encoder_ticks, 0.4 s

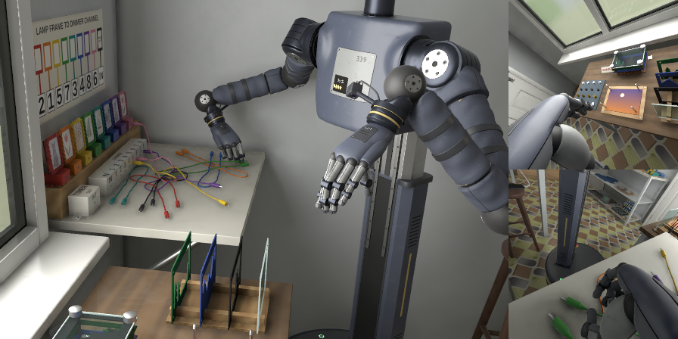R joints -56 43 45 93 89 -101 -106, 66 -516 27, -33 0 -94, 15 99 -5, 8, tips 17 31 107, 18 63 108, 6 44 74, -10 41 66, -22 39 59. L joints 17 45 2 139 45 -107 33, 423 291 261, 0 0 -100, -100 0 0, 96, tips 15 12 123, 21 -106 124, 4 -106 125, -13 -107 122, -28 -104 102. Torso joints 754. Base. Camera 1150 934 646, -59 -74 -34, -79 61 5
1407,2535,2559,3109,3066,899,843,8,17,31,107,18,63,108,6,44,74,-10,41,66,-22,39,59,2244,2556,2069,3632,2557,826,2422,96,15,12,123,21,-106,124,4,-106,125,-13,-107,122,-28,-104,102,754,0,0,2048

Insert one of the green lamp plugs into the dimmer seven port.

1405,2508,2534,3085,3042,927,804,8,17,31,106,18,63,108,6,44,74,-10,41,66,-21,39,59,2244,2556,2068,3631,2557,826,2422,96,15,12,123,21,-106,124,4,-106,125,-13,-107,122,-28,-104,102,754,0,0,2048
